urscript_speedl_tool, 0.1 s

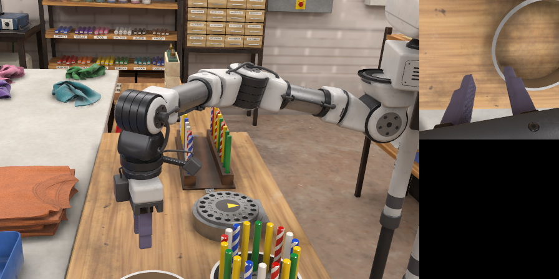R -97 445 660, -1 100 1, 32 1 -95, 36. Base. Camera 555, 2 37 93, 100 -4 0

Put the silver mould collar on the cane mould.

speedl(in_tool([-0.015, 0.014, 0.142, 0.00, 0.00, 0.00]), a=5)
rq_move(172)
set_base([0.000, 0.000, 0.00])
